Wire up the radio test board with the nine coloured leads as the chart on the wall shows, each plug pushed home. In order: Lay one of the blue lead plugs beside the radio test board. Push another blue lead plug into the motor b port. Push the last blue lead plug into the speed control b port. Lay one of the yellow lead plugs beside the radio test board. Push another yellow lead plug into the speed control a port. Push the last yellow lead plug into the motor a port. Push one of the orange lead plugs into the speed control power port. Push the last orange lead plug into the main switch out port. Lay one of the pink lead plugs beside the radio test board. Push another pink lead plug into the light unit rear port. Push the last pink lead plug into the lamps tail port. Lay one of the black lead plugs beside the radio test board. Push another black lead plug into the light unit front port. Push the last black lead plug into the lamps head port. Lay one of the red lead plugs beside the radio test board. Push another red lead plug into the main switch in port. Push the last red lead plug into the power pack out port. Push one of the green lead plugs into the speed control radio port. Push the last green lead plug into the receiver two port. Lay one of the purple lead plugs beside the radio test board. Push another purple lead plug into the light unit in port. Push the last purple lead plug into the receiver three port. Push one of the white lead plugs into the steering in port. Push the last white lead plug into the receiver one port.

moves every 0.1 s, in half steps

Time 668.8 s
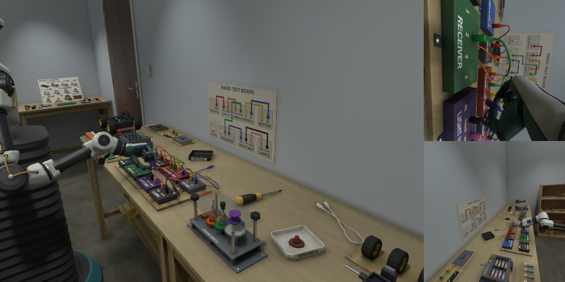C518 R436618517573564474539493592001t520535606i519556607m507546562r490543556l478542551e328602464

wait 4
R496498502
hold
hold
R498496501
Rt500511495
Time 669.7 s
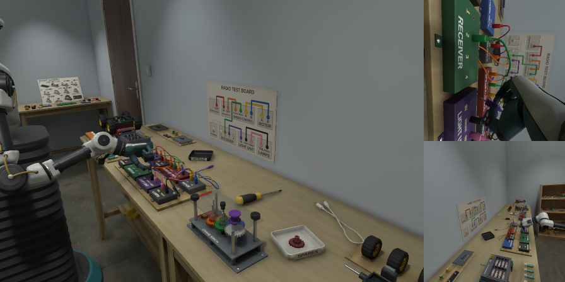C518 R435618517573564474539493592001t520535606i519556607m507546562r490543556l478542551e328602464

hold
R497504495497500495500
R499516483494502487500
R498524481493500486500
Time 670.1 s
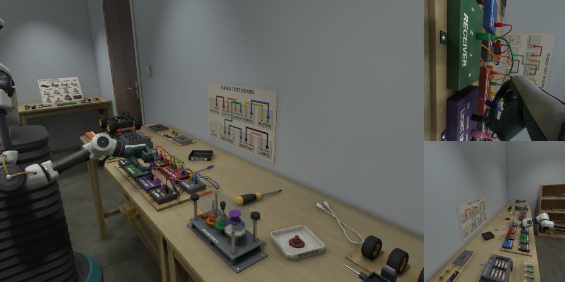C518 R435619515575560472539493592001t520535606i519556607m507546562r490543556l478542551e326602463

R497516490
R496508497498500496500
hold
hold
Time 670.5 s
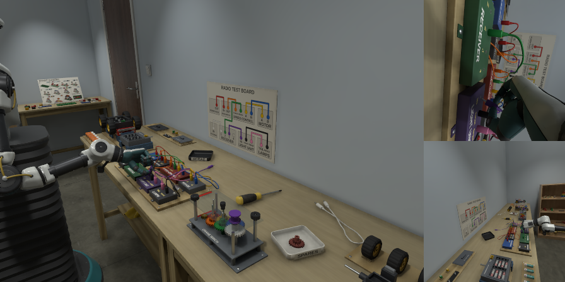C518 R435621513577557471539493592001t519535606i519556607m507546562r490543556l478542551e324603463

hold
R499500503
R499502503t500512494i502489493m500499501
Rt501515492i503486491
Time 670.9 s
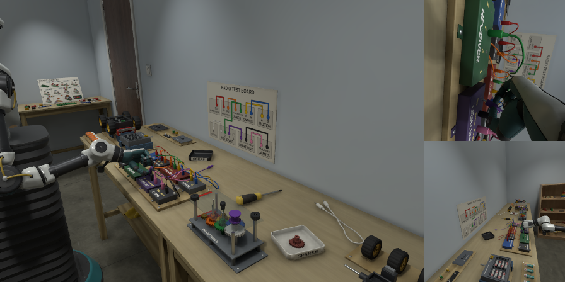C518 R435622514577557471539493592001t519535606i520556608m507545562r490543556l478542551e323603463

Rt501517491i502484489
Rt501518489i501481486
Rt502520487i504480485
Rt502517490i504483488m500501499r499501499
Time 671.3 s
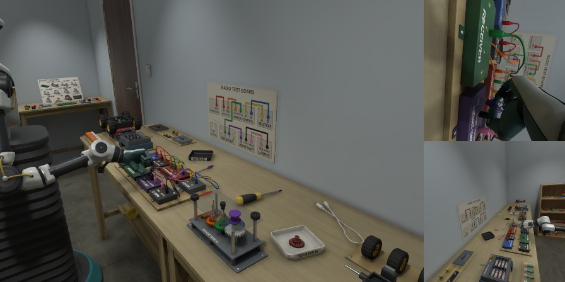C518 R435622514577557471539493592000t519536606i519556608m507545563r490543556l478542551e323603463

Rt501512493i503487491m500501498l500500499
Rt500509495i502489493
Rm500499500l501500500
Rm500500501
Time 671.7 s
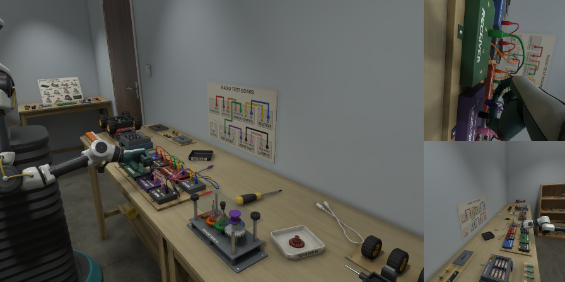C518 R435622514577557472539493592000t520536605i524557609m507545561r489544555l477542550e323603463

R497500499t500512494i498485490m500500501r500500501
Rt502515492i498484489
Rt503511495i498489493
Rt503510495i501489493
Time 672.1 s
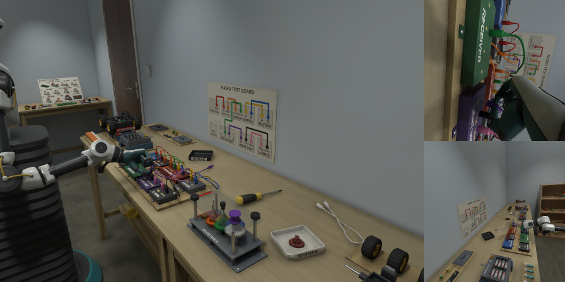C518 R435622513577557471539493592000t517535606i519556608m507545562r490544556l478542551e323603463

hold
hold
R503500501
R504500500t503510495
